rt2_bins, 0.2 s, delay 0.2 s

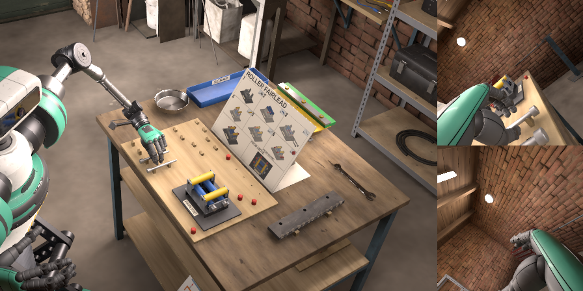R 317 -368 574, 64 76 12, 75 -65 11, 96, tips 15 -12 123, 21 106 124, 4 106 125, -13 107 122, -28 104 102. L 349 457 53, 42 -40 -82, -52 63 -58, 22, tips 15 -29 125, 24 -65 125, 6 -65 126, -10 -40 66, -21 -39 60. Base. Camera 645 -966 1417, -4 75 -66, 99 12 8

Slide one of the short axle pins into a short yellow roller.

0 128 128 128 128 128 128 0 128 128 128 128 128 128 128 128 128 128 128 128 128 128 128 129 127 127 128 128 128 196 128 128 128 128 128 128 128 128 128 128 128 128 128 128 128 128 128 128
